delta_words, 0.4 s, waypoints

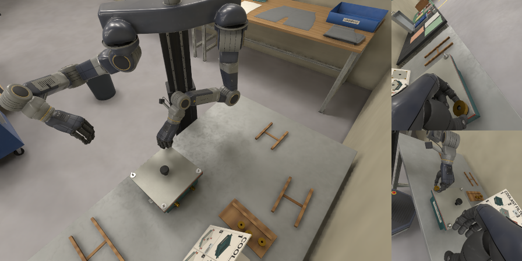R -469 595 498, -1 100 0, 100 1 -4, 40, tips 15 19 124, 21 74 126, 4 74 125, -13 75 122, -28 76 109. L -181 788 589, 0 100 0, 65 0 76, 13, tips 17 -29 124, 15 -69 125, 7 -45 70, -10 -42 63, -22 -41 56. Base. Camera 916, -4 76 65, 100 5 0

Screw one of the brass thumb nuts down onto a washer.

R right 0 tipaway 0 open 1t500500500i500499500m500500500r500500500l500500500 L right 0 close 13t494487498i505514497m500500499r500500499l501500499 B500500500
